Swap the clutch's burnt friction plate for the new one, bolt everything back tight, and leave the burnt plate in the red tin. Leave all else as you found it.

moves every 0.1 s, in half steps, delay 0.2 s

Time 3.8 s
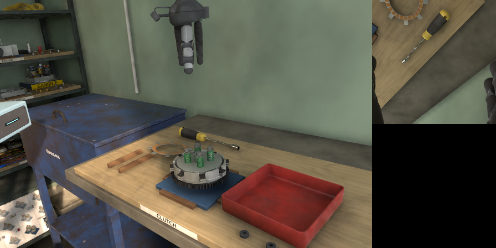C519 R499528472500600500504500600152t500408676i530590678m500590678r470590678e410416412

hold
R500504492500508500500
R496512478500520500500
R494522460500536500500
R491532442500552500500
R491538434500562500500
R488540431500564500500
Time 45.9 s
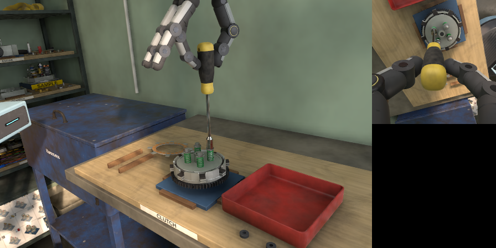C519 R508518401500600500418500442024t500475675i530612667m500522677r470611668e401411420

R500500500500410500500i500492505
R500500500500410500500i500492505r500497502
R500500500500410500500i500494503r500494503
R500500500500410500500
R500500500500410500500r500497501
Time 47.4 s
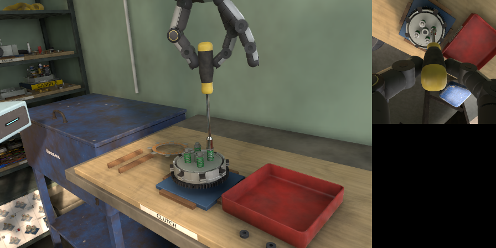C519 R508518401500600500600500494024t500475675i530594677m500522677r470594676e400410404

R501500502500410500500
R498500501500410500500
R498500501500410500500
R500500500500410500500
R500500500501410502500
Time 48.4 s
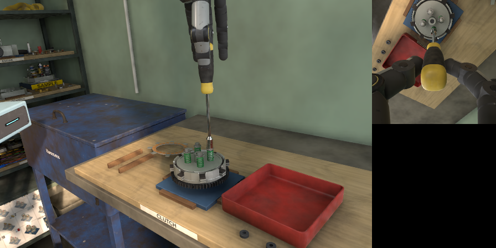C519 R508518402500600500499500600024t500475675i530594677m500522677r470594676e399410394

R500500500500410500500
R500500500500410500500
R500500500500410500500
R499500498500410500500
R499500498500420500500t500509497m500486495
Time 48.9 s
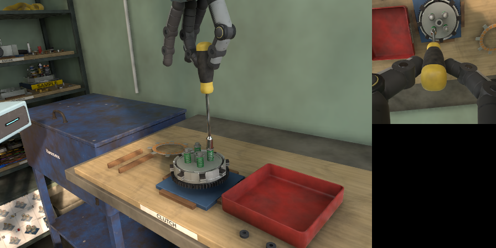C519 R508518402500600500427500568024t500475675i530594677m500522677r470594676e399411388

R500500500500452500500t500502499m500497499
Rt500499500m500501500
hold
Rt500499500
Rt500499500m500501500
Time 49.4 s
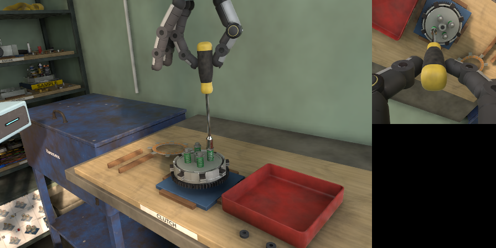C519 R508518402500600500404500528027t500474675i530594677m500524678r470594676e399412385

Rt500496500i500502499m500504500r500502499
Rt500493500i500514493m500507500r500513494
Ri500520489r500520489
Rt500497500i500522486
Ri500516489m500501500r500515489
Ri500511491r500512491
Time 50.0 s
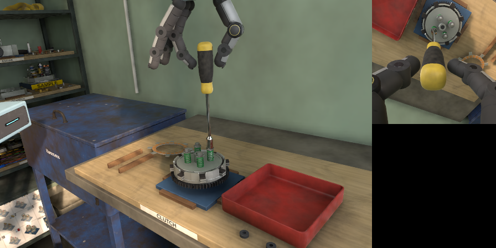C519 R508518402500600500404500529040t500467675i530609669m500531678r470609669e399412385

Ri500506495
Ri500503498r500506496
Ri500505496
Ri500503497
R500500500500512500500i500502498
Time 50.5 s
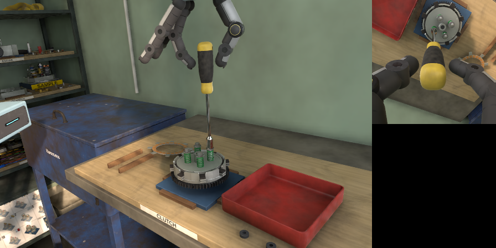C519 R508518402500600500404501529041t500467675i530622659m500531678r470625657e399412385

R500500500500544500500r500502498
R500500500500576500500
R500500500500590500500
R500500500500590500500
R500500500500590500500
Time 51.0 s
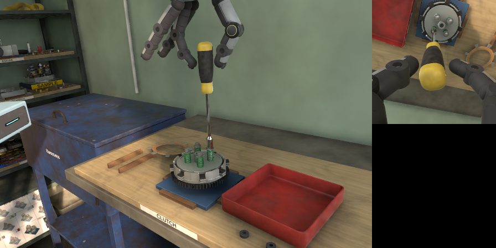C519 R508518402500600500421500562041t500467675i530625657m500531678r470623659e399411389

R500498500500592500500
R502498499500592500500
R502498499500590500500
R500500500500590500500
R500500500500590500500
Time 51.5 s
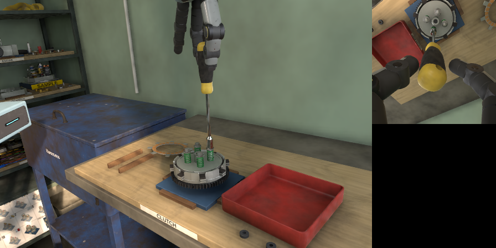C519 R508518402500600500492500600041t500467675i530625657m500531678r470623659e399410395

R500500500499588498500
R500500500499588498500
R500500500500588500500
R500500500500588500500
R502500499500588500500
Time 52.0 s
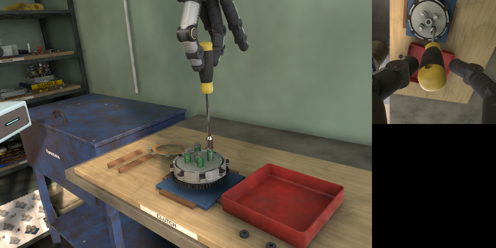C519 R508518402500600500567500574041t500467675i530625657m500531678r470623659e399410400

R500498500500588500500
R499500498500590500500
R499502498500590500500
R498500501500588500500
R498498501500588500500
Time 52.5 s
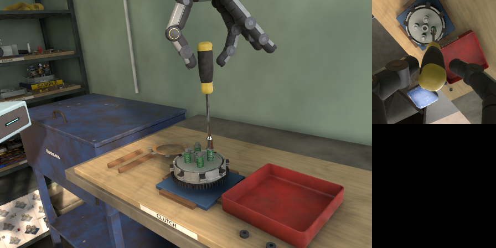C519 R509518401500600500600500503041t500467675i530625657m500531678r470623659e400410405

R500500500499588498500
R499500498499588498500
R500500500500590500500
R499500498500590500500
R500500500500588500500
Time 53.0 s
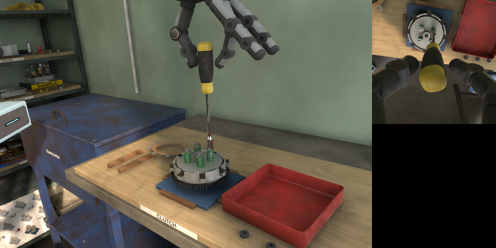C519 R508518401500600500571500430041t500467675i530625657m500531678r470623659e400410410

R498498501500588500500m500499500r500502498
R500498500500588500500t500504500m500495500
R500500500500588500500t500508500m500492500
R500500500500566500500t500500501m500499500r500502498
R498500501500532500500t500504499i500497502m500494498r500501499
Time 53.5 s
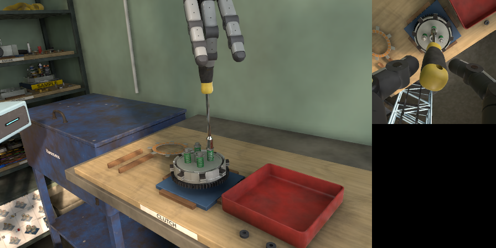C519 R508518401500600500499500400037t500469675i530625657m500529678r470622659e400410415

R499500498t500509497i500493506m500486495r500498502
Rt500515495i500493506m500478492r500494505
Ri500492506m500481494r500492506
R500498500499476498500i500492506r500492506
R500498500500442500500i500492506r500494504
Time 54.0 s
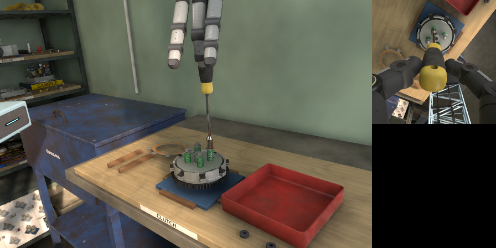C519 R508518401499600500477500403026t500473675i530619662m500523676r470618663e400410415

R500498500500418500500i500492505r500498501
R502500499500410500500i500492505m500481493
R500500500500408500500i500492505r500502498
R498500501500408500500i500492505
R500500500500408500500i500492504
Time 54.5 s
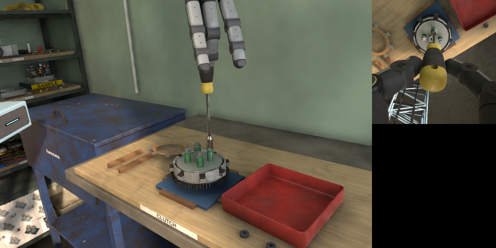C519 R508518401500600500535500406026t500473675i530606670m500523677r470604673e400410411

R500500500500410500500
R501500502501410502500i500496502
R501500502501410502500i500496502
R500500500500408500500
R500500500500408500500
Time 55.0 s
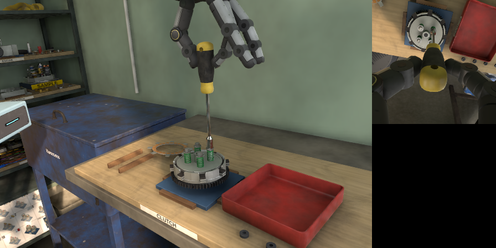C519 R508518401500600500593500462026t500473675i530597675m500523677r470602674e400410406

R498500501500410500500
R500500500500410500500
R498500501501410502500
R501500502501410502500
R501500502500408500500
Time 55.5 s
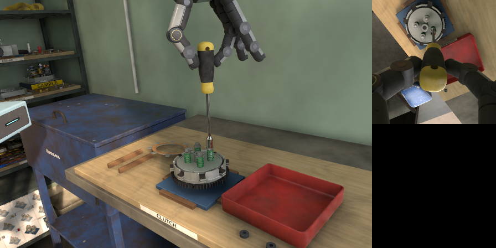C519 R508518402500600500591500542026t500473675i530594677m500523677r470602674e399410401

R498500501500408500500
R498500499500410500500
R500500500500410500500
R500500500500410500500
R500500500500408500500
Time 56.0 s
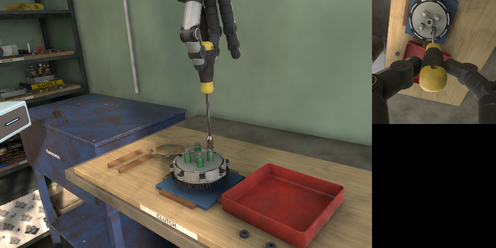C519 R508518402500600500531500595026t500473675i530594677m500523677r470602674e399410396

R500500500500408500500
R500500500500410500500
R498500501500432500500
R500500500500468500500
hold
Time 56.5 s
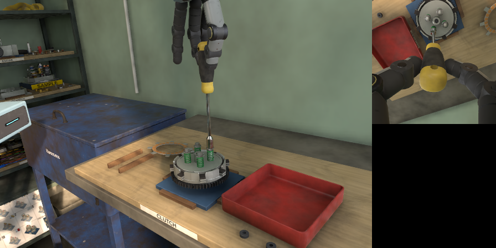C519 R508517402500600500452500588026t500473675i530594677m500523677r470602674e399411391

R500500500
hold
R500496500500500500500
R500490500
R500482500
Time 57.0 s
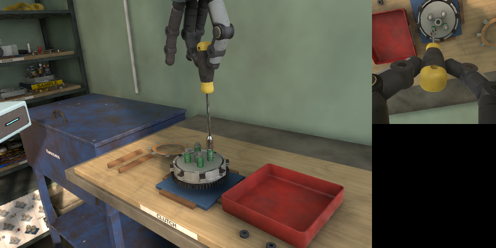C519 R508517402500600500446500584026t500473675i530594677m500523677r470602674e399411391

R500474500
R498468501500510500500
R498464499500528500500
R496472499500550500500
R494488500500568500500
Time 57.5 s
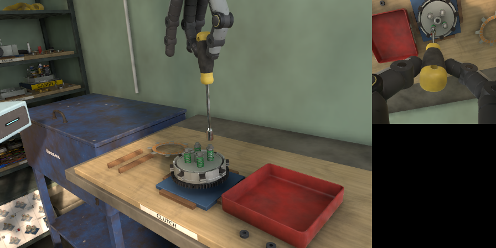C519 R508511402500600500453500588026t500473675i530594677m500523677r470602674e397409392

R494500500500580500500
R491502498500584500500
R491500498500584500500
R491502498500584500500
R494502500500584500500
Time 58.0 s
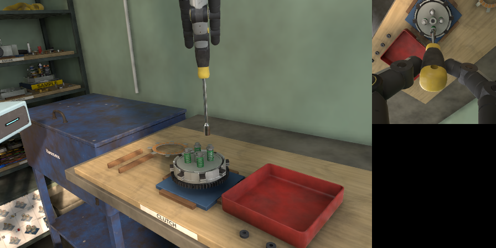C519 R506510401501600500520500598026t500473675i530594677m500523677r470602674e395408396

R492502500501584502500
R492502500500584500500
R491502498500584500500
R491502498500584500500
R493502498500586500500
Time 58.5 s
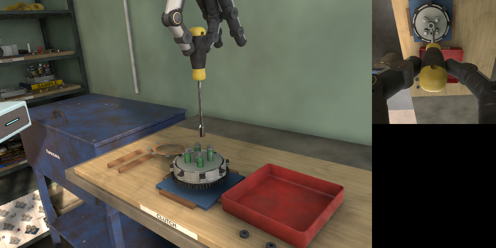C519 R504510401500600500582500557026t500473675i530594677m500523677r470602674e394407401

R494502500500584500500
R492500500500584500500
R492502500500584500500
R494502500500584500500
R493502498500584500500
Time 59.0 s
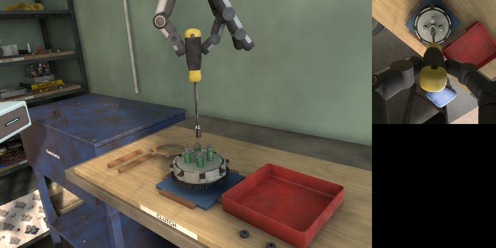C519 R502511401500600500599500484026t500473675i530594677m500523677r470602674e392406404

R492502500500586500500
R492502500500586500500
R492502500500584500500
R491502498500584500500
R491502498500584500500
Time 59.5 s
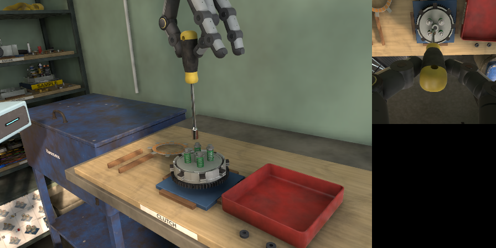C519 R500512401500600500559500420026t500473675i530594677m500523677r470602674e391406408

R493502498500584500500
R494500500500584500500
R494500500499584498500
R492502500499584498500
R491502498500584500500
